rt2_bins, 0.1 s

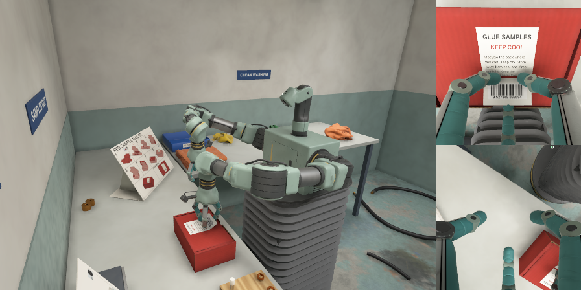R 396 -220 181, -11 -21 -97, 1 98 -21, 72, tips 0 -44 147, 38 22 147, -38 22 146. L 462 0 90, 4 0 -100, 48 -88 2, 34, tips 0 24 146, 19 -11 146, -25 -15 147. Base. Camera 831 783 701, -44 -83 -33, -89 46 2

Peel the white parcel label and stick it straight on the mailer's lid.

0 128 128 128 128 128 128 125 128 128 128 128 128 128 128 128 128 127 128 128 128 131 128 170 128 129 128 129 127 128 127 128 128 128 128 128
